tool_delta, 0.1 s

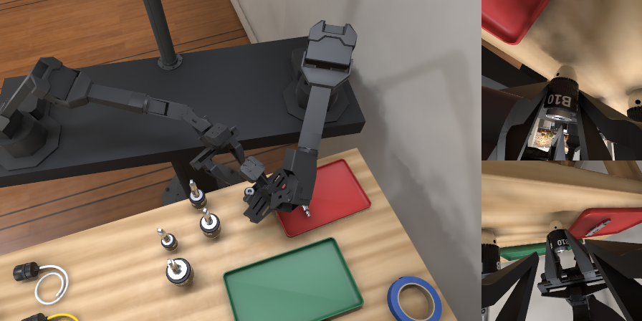R -43 784 399, 59 57 -58, 70 0 71, 54. L -9 818 358, -52 77 38, -60 0 -80, 29. Camera 865, -3 87 49, 100 4 0

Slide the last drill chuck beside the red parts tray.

R500500500500500500500 L495493516501500500496
